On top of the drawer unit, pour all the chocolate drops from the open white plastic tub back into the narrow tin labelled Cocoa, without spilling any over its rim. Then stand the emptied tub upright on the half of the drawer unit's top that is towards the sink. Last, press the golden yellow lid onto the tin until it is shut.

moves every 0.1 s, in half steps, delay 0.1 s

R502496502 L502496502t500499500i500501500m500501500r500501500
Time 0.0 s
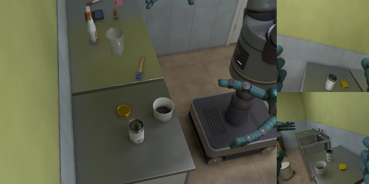C551 R538709579477507403403510523202t500381732i537616735m500616735r463616735e620611678 L582710396400507494492473596202t500620732i537383734m500383734r463383734e687605450

L499508512498502498500t500494500i500506500m500506500r500506500
L492524529498506496500t500488500i500512500m500512500r500512500
L485544547496508494500t500489500i500512500m500512500r500512500
L480558559493510490500t500490500i500511500m500511500r500511500
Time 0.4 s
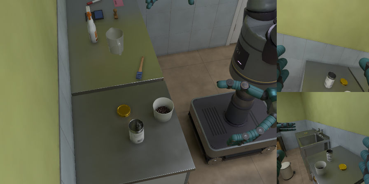C551 R538709579477507403403510523202t500381732i537616735m500616735r463616735e620610678 L581715401400509497495475597186t500609732i537394735m500394735r463394735e685606449

L476570568491512489500t500493500i500511500m500511500r500511500
L474574572491514487500t500494500i500511500m500511500r500511500
L473576574493516486500t500494500i500511500m500511500r500511500
L471576574493518486500t500493500i500504500m500504500r500504500
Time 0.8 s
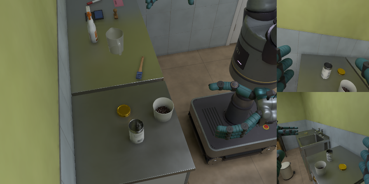C551 R538709579477507403403510523202t500381732i537616735m500616735r463616735e620610678 L576729413401516503500481598168t500602733i537406735m500406735r463406735e681610445

L471578574491518485500t500492500i500504500m500504500r500504500
L470576572491516485500t500491499i500503500m500503500r500503500
L470576572491516483500t500501500i500502500m500502500r500502500
L470578570491518483500t500495501i500507500m500507500r500507500
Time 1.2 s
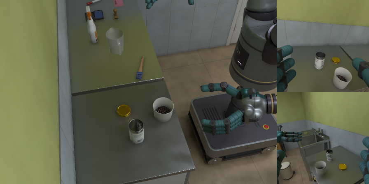C551 R538709579477507403403510524202t500381732i537616735m500616735r463616735e620610678 L569746428404524513510487599154t500593732i537411735m500411735r463411735e673616440

L468578570489518483500t500499500i500501500m500501500r500501500
R502498502 L468578568489518481500t500495500i500502500m500502500r500502500
L466578568489518481500t500498499i500498500m500498500r500498500
L464576566489520481500i500498500m500498500r500498500
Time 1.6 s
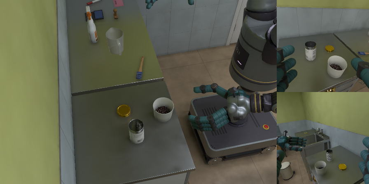C551 R538709579477507403403510524202t500381732i537616735m500616735r463616735e620610678 L562765444410537524523493597148t500591733i537414735m500414735r463414735e660623437

L464578564487520479500
L462578561487520479500
L459578557487520479500
L457576551485522477500
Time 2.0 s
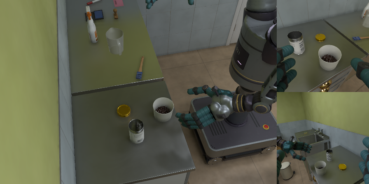C551 R538709580477507403403510524202t500381732i537616735m500616735r463616735e620610678 L553783457420550533537497593150t500591732i537412735m500412735r463412735e648630438

L460564541485520479500
L466548530487516481500
L481530517489510487500
L492510506
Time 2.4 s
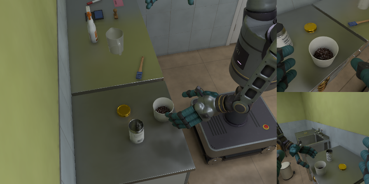C551 R538709580477507403403510524202t500381732i537616735m500616735r463616735e620610678 L546795464431562539549499587150t500591732i537412735m500412735r463412735e637633441

hold
hold
hold
hold
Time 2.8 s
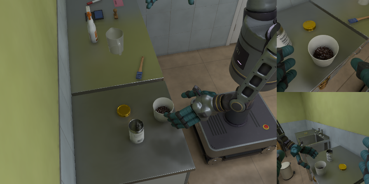C551 R538709580477507403403510523202t500381732i537616735m500616735r463616735e620610678 L546795464432563538548500587150t500591732i537412735m500412735r463412735e637633442

hold
L504494502
hold
L504494502
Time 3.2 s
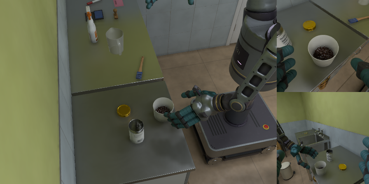C551 R538709580477507403403510523202t500381732i537616735m500616735r463616735e620610678 L546795464432563537548500588150t500591732i537412735m500412735r463412735e637633442

hold
hold
L500500502t500499500
L487514509t500494500i500504500m500504500r500504500
L469534518502502500500
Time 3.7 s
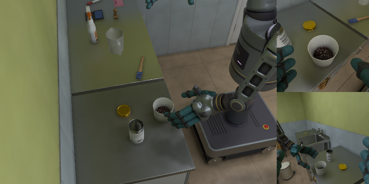C551 R538709580477507403403510523202t500381732i537616735m500616735r463616735e620610678 L546796465432563537548500588149t500590732i537413735m500413735r463413735e636633442

L452550527t500496500i500504500m500504500r500504500
L444558530500500502500t500498500i500505500m500505500r500505500
L446556531
L456548527t500498500i500504500m500504500r500504500
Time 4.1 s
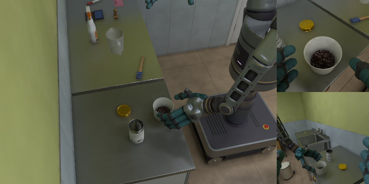C551 R538709579477507403403510524202t500381732i537616735m500616735r463616735e620610678 L535807471432562540550499587139t500586732i537418735m500418735r463418735e626646441

L465532522t500497500
L475522516t500497500
L486510507t500499500
L496502502t500496500i500503500m500503500r500503500
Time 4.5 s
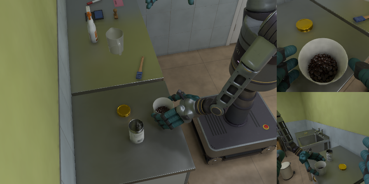C551 R538709580477507403403510524202t500381732i537616735m500616735r463616735e621610678 L529813474432562539550499587135t500584732i537420735m500420735r463420735e621652442

Lt500499500i500501500m500501500r500501500
Lt500495500i500502500m500502500r500502500
Lt500499500i500502500m500502500r500502500
Lt500496500i500505500m500505500r500505500
Lt500497500
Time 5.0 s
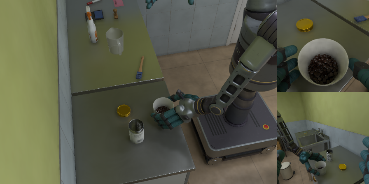C551 R538709580477507403403510523202t500381732i537616735m500616735r463616735e620610678 L529813474432562539549500587130t500581732i537422735m500422735r463422735e621651442

Lt500496500i500505500m500505500r500505500
Li500505500m500505500r500505500
Lt500497500i500505500m500505500r500505500
Lt500497500i500505500m500505500r500505500
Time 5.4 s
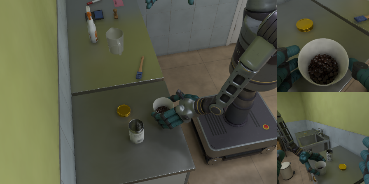C551 R538709580477507403403510523202t500381732i537616735m500616735r463616735e620610678 L529813474432562538549500587120t500577732i537429735m500429735r463429735e621651442

Lt500496500i500505500m500505500r500505500
Li500505500m500505500r500505500
Lt500495500i500505500m500505500r500505500
Lt500495500i500505500m500505500r500505500
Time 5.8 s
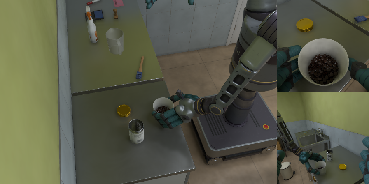C551 R538709580477507403403510523202t500381732i537616735m500616735r463616735e620610678 L529813474432562538549500587111t500574732i537434735m500434735r463434735e621651442

Lt500495500i500505500m500505500r500505500
Lt500495500i500505500m500500499r500505500
Lt500495500i500505500m500499500r500505500
Lt500501500i500501500r500505500
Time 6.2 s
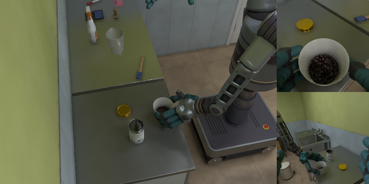C551 R538709580477507403403510523202t500381732i537616735m500616735r463616735e620610678 L529813474432562538549500587105t500570732i537439735m500436734r463439735e621651442

Lt500501500r500505500
Lr500505500
Lt500495500i500502500m500502500r500501500
Lt500488499i500505499m500505499r500503499
Lt500482498i500508499m500508499r500506499
Lt500483498i500509499m500508499r500508499
Lt500482498i500510499m500509500r500510499
Li500511499
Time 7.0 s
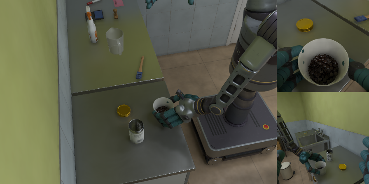C551 R538709580477507403403510523202t500381732i537616735m500616735r463616735e620610678 L529813474432562538549500587102t500567731i537440735m500437735r463443735e621651442

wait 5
L502494500
hold
hold
hold
L502478500
L502458498
L500434492
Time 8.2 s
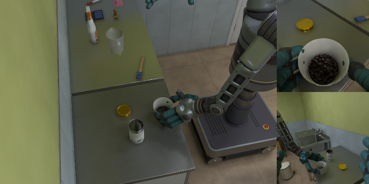C551 R538709580477507403403510523202t500381732i537616735m500616735r463616735e620610678 L529812474432562538549500587102t500567731i537440735m500437735r463443735e621651442

L497422488
L491410477
L484404467
L477406453498500500500
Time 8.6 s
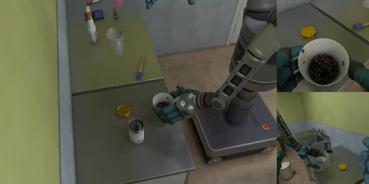C551 R538709580477507403403510523202t500381732i537616735m500616735r463616735e620610678 L527796470432562538548500588102t500567731i537440735m500437735r463443735e629635446

L470410444496500500500
L466420432494500500500
L461430426492500500500
L459442418490500499500
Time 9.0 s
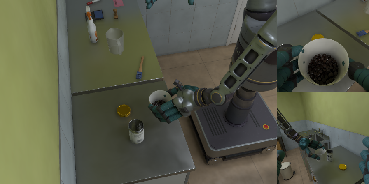C551 R538709580477507403403510523202t500381732i537616735m500616735r463616735e620610678 L521779458432564536548502588102t500567731i537440735m500437735r463443735e634626450

L457450417488500499500
L452458413482498499500
L452466411476496500500
L450476413470496498500
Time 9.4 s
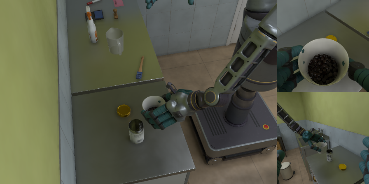C551 R538709580477507403403510523202t500381732i537616735m500616735r463616735e620610678 L513771443434568531549508587102t500567731i537440735m500437735r463443735e633625453

L451486415466496496500e462506530
L453498429462496496500e458508535
L458506442458496497500e460506535
L469514460456496495500e466504532
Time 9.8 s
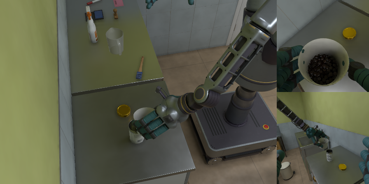C551 R538709580477507403403510524202t500381732i537616735m500616735r463616735e621610678 L503769425436575516549524584102t500567731i537440735m500437735r463443735e626626458

L474518474456496495500e470504530
L481524487456498495500
L486528497458498495500
L492528504462498494500
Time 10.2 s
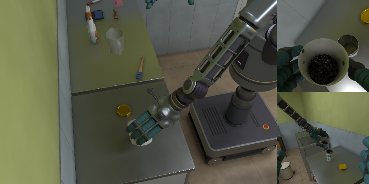C551 R538709580477507403403510524202t500381732i537616735m500616735r463616735e621610678 L497773418439579493550546574102t500567731i537440735m500437735r463443735e621626464

L499528508468498494500
L503522510474500494500
L501514512482500497500
L501504510490502499500
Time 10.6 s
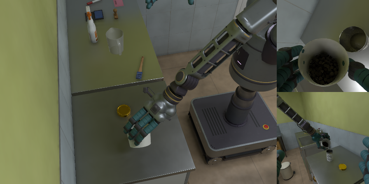C551 R538709580477507403403510523202t500381732i537616735m500616735r463616735e621610678 L495779418443577473551560562102t500567731i537440735m500437735r463444735e621630459

hold
hold
L506498500502500502500
hold
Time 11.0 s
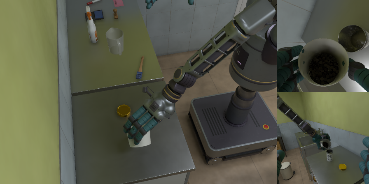C551 R538709580477507403403510523202t500381732i537616735m500616735r463616735e621610678 L495780419443576470552562558102t500567731i537440735m500437735r463444735e621632457

hold
L500496504
hold
hold
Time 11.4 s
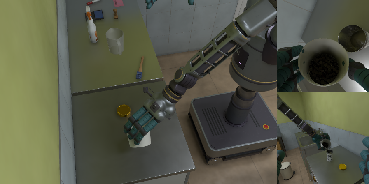C551 R538709580477507403403510523202t500381732i537616735m500616735r463616735e621610678 L495780418442576470552562559102t500567731i537440734m500437735r463444735e622632457

L504498502
hold
hold
L502496502
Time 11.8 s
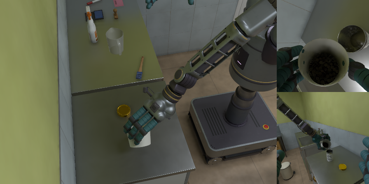C551 R538709580477507403403510523202t500381732i537616735m500616735r463616735e621610678 L495781419442576470552562559102t500567731i537440734m500437735r463444735e622632456

hold
hold
L501496514484500495500
L498498526469498492500e458510539
L494498536461500492500e449516545
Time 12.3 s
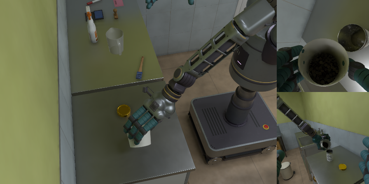C551 R538709579477507403403510523202t500381732i537616735m500616735r463616735e621610678 L495781420444575466553564555102t500567731i537440734m500437735r463444735e620632458

R502498504 L497498522462498494500
L497496516466500494500
R504496500 L499496516470498494500
L499494516470500494500
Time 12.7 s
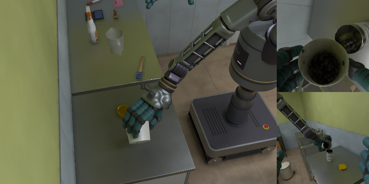C551 R538709580477507403403510524202t500381732i537616735m500616735r463616735e620610678 L494781424447566446556574536102t500567731i537440734m500437735r463444735e610635468

L499494516470500494500
L497494516472500494500
L499494514474498496500
L499494514476498496500
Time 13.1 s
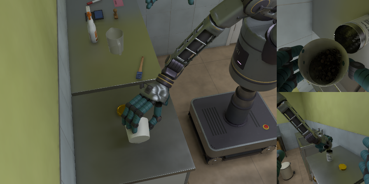C551 R538709580477507403403510524202t500381732i537616735m500616735r463616735e621610678 L493780427450556435559578522102t500567731i537440734m500437735r463444735e602639477

L499494512478498495500
L499496510480500497500
L500498508482500497500
L501498510484500497500
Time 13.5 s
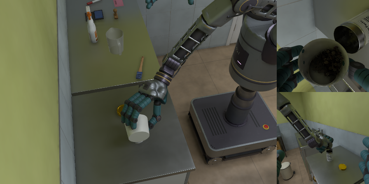C551 R538709580477507403403510524202t500381732i537616735m500616735r463616735e621610678 L493780429451548427561579511102t500567731i537440735m500437735r463444735e596643484

L500496508486498497500
L502496508488500499500
L500496506488500499500
L502500506490500499500
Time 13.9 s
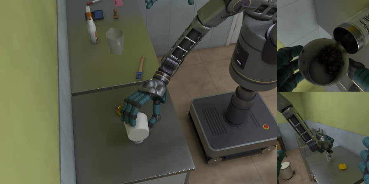C551 R538709580477507403403510523202t500381732i537616735m500616735r463616735e621610678 L493779431452543424562578505102t500567731i537440734m500437735r463444735e594646488

L500498506490500499500
L500498506490500499500
L500496506490500499500
L502496504490500499500
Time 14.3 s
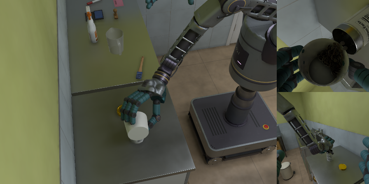C551 R538709580477507403403510523202t500381732i537616735m500616735r463616735e621610678 L492780432452538421563577499102t500567731i537440734m500437735r463444735e590650493

L502498504490500499500
L502500506490500499500
L500498506490500499500
L500496506490498499500
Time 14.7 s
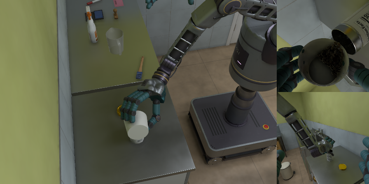C551 R538709580477507403403510523202t500381732i537616735m500616735r463616735e621610678 L492780433453533418564576493102t500567731i537440734m500437735r463444735e588653496

L502498504490498499500
L502498504490500499500
L502498504490500499500
L502498506490500499500
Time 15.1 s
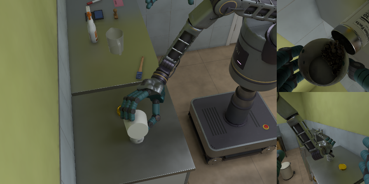C551 R538709580477507403403510523202t500381732i537616735m500616735r463616735e621610678 L492780434453528416565575488102t500567731i537440735m500437735r463444735e585656500

L500498506490500499500
L500498506490500499500
L500498506490500499500e489528509
L502498504490500499500
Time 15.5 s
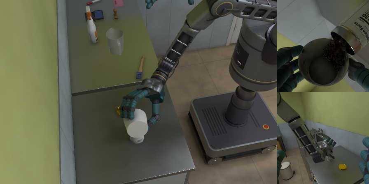C551 R538709580477507403403510523202t500381732i537616735m500616735r463616735e621610678 L491780436454522414566573483102t500567731i537440734m500437735r463444735e583660503

L502498502490500499500
L502498504490500499500
L500498506490500499500
L500498508488500499500
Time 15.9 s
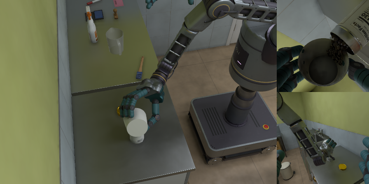C551 R538709580477507403403510523202t500381732i537616735m500616735r463616735e621610678 L491780436454518413567571479102t500567731i537440735m500437735r463444735e582663504

L500498508486500497500
L500500508484500497500
L500500508484500497500
L501502510482500497500
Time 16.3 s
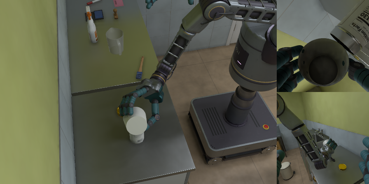C551 R538709580477507403403510524202t500381732i537616735m500616735r463616735e621610678 L491780438454510412569567472102t500567731i537440735m500437735r463444735e580669509

L501500512478500497500
L501502514476500496500
L499502516474500496500
L499502514474502496500
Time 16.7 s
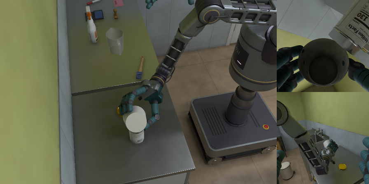C551 R538709580477507403403510524202t500381732i537616735m500616735r463616735e621610678 L490780441455496411571559462102t500567731i537440735m500437735r463444735e576681517

L501504512476502496500
L502502506484500497500
L502498502492500500500
hold
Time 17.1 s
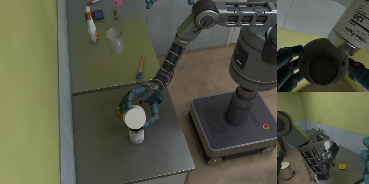C551 R538709580477507403403510524202t500381732i537616735m500616735r463616735e621610678 L490781443455487412572553455102t500567731i537440735m500437735r463444735e575689520

hold
hold
hold
L502496496
hold
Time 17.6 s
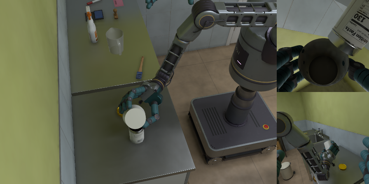C551 R538709580477507403403510523202t500381732i537616735m500616735r463616735e621610678 L490781443454486412572553454102t500567731i537440735m500437735r463444735e575690521

L504496496
L504498498
hold
hold
L503482492510500505500
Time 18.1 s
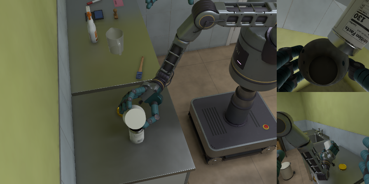C551 R538709580477507403403510523202t500381732i537616735m500616735r463616735e621610678 L490781443454486412572553454102t500567731i537440735m500437735r463444735e575690520

L503468484521498509500
L501454478529496514500
L500454474533496514500
L496456474537496516500
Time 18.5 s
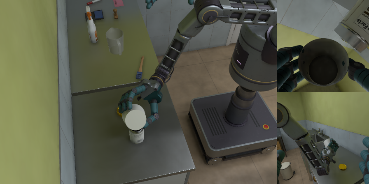C551 R538709580477507403403510523202t500381732i537616735m500616735r463616735e620610678 L490775440456498410567565466102t500567731i537440735m500437735r463444735e578675515

L494458472537496516500
L490462475537494518500
L490464473537494518500
L488468473537496518500
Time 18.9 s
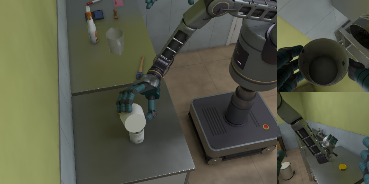C551 R538709580477507403403510523202t500381732i537616735m500616735r463616735e620610678 L488768435458516410559579487102t500567731i537440735m500437735r463444735e584659504

L486472473537498516500
L486476473537498516500
L484476473535498516500
L482480475537498518500
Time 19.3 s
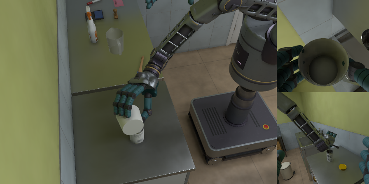C551 R538709580477507403403510523202t500381732i537616735m500616735r463616735e620610678 L484764430458533416550586509102t500567731i537440735m500437735r463444735e591647494

L482484473537498518500
L482486473537498518500
L482488473537498516500
L480490475537498518500
